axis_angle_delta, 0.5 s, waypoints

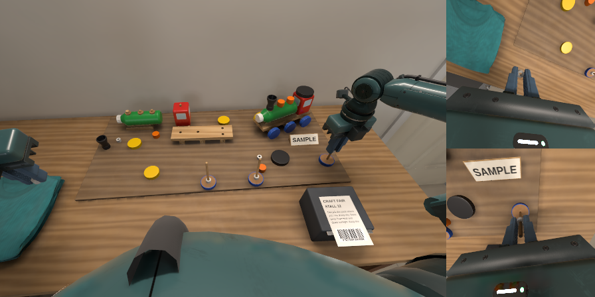R 418 -434 74, 0 -1 -100, 1 -100 1, 13. L 406 289 195, 21 0 -98, 0 -100 0, 13. Base. Head -14 49. Camera 105 -18 529, 64 -15 -75, -23 -97 0

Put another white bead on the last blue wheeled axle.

right position: 0.0 0.0 -3.3; rotation: 0.07 -1.00 -0.07 0.2; gripper: 0.0
left position: 0.0 0.0 0.0; gripper: 0.0
base: 0.0 0.0 0.0
